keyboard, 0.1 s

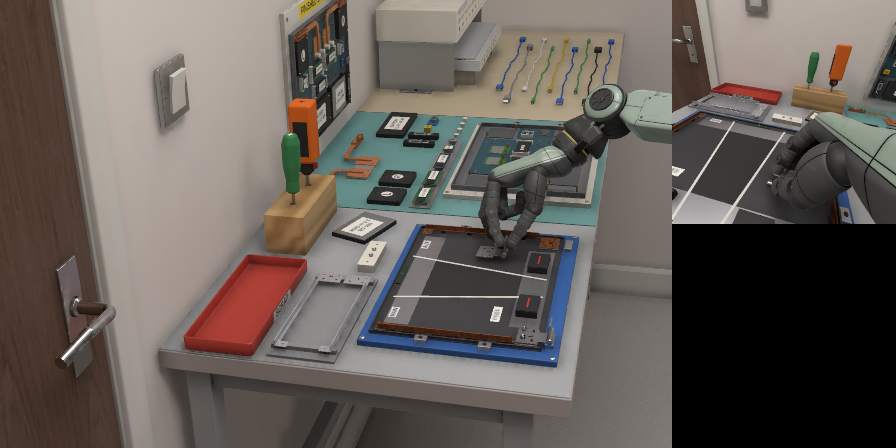R 240 719 1485, -23 87 -44, -93 -7 36, 0, tips 20 47 148, 31 64 149, 8 64 150, -13 51 68. Base. Camera 753, -2 42 91, 100 5 0

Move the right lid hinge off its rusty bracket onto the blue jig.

> f2
